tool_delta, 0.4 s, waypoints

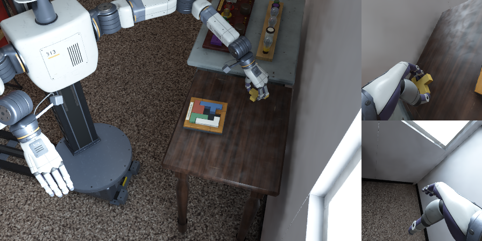R -340 875 500, 0 100 0, 61 0 -79, 96, tips 15 -12 123, 21 106 124, 4 106 125, -13 107 122, -28 104 102. L 312 1144 1043, 10 99 10, -69 0 72, 42, tips 15 -17 124, 24 -75 126, 6 -75 125, -10 -41 57, -21 -40 52. Camera 1209, 0 79 62, 100 0 0

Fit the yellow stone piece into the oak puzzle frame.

R500500500 L545512492492499443485t501486498i499507499m500508498r499497498l500499499
